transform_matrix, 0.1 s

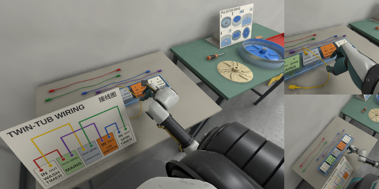R 431 -311 116, 45 37 -81, 63 -77 0, 18, tips 15 24 124, 15 70 126, 6 44 74, -10 40 66, -22 39 60. Base. Camera 54 -49 677, 53 -36 -77, -56 -83 0
matrix: 0.626 0.634 0.454 0.431 0.512 -0.773 0.374 -0.311 0.588 -0.002 -0.809 0.116; gripper: 0.018; thumb: 0.015 0.024 0.124; index: 0.015 0.070 0.126; middle: 0.006 0.044 0.074; ring: -0.010 0.040 0.066; little: -0.022 0.039 0.060
base: 0.000 0.000 0.000

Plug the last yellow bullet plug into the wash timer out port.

matrix: 0.625 0.634 0.455 0.442 0.513 -0.773 0.373 -0.302 0.588 0.000 -0.809 0.094; ring: -0.010 0.040 0.065; little: -0.021 0.039 0.059
